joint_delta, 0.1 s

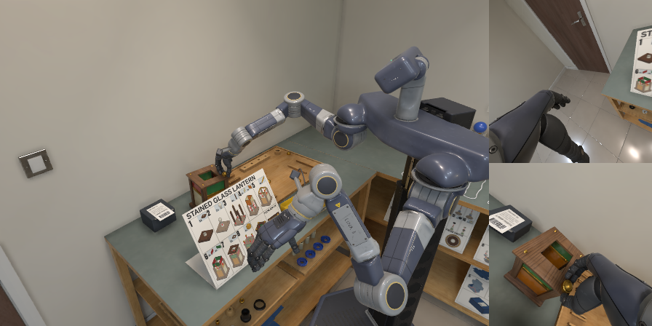R joints 65 98 -102 85 61 -74 88, 530 -468 211, -1 0 -100, 49 -87 0, 28, tips 15 25 125, 23 68 125, 6 68 125, -10 42 57, -22 41 51. L joints 28 69 -32 98 36 -115 25, 534 210 362, 0 0 -100, -100 0 0, 96, tips 15 12 123, 21 -106 124, 4 -106 125, -13 -107 122, -28 -104 102. Torso joints 579. Base. Camera 733 759 963, -20 -84 -49, -96 26 -4

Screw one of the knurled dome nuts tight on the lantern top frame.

R580492513531530656258501t500500500i500500500m500501500r501498507l501498506 L500500500498500501499500 B500500500
